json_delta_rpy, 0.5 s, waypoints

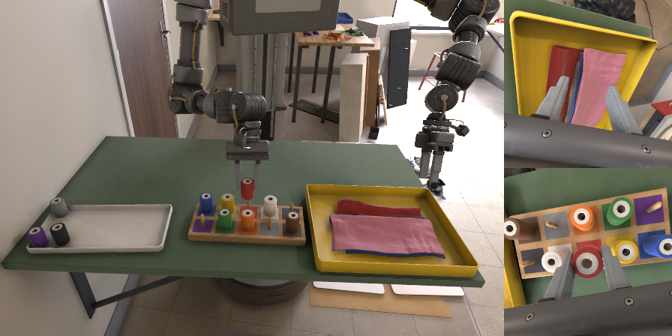R 477 -231 120, 36 -11 -93, -29 -96 0, 35. L 598 252 138, 39 -20 -90, 84 -31 44, 50. Base. Camera 1175 -445 664, -79 26 -55, 30 95 1

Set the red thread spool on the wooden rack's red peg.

{"right": {"position": {"x": 1.1, "y": 4.2, "z": -2.3}, "rotation": {"roll": 0.1, "pitch": -0.1, "yaw": 0.1}, "grip": 0.29}, "left": {"position": {"x": -0.3, "y": 0.3, "z": -0.3}}, "base": {"forward": 0.1, "left": 0.0, "turn_left": 0.0}}
